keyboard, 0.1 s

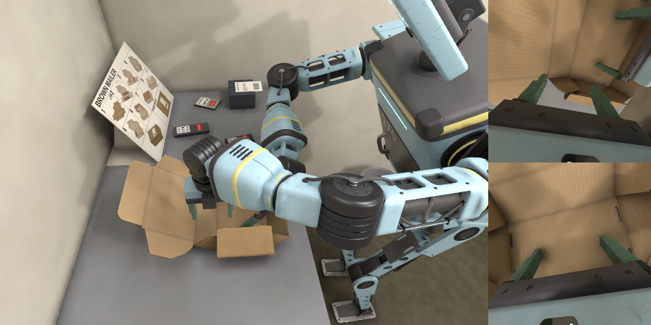R -3 783 556, -58 81 -3, -6 0 100, 109. L -84 668 465, 0 100 0, 100 0 8, 82. Base. Camera 801, 0 72 70, 100 0 0

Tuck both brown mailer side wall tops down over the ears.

L> f1
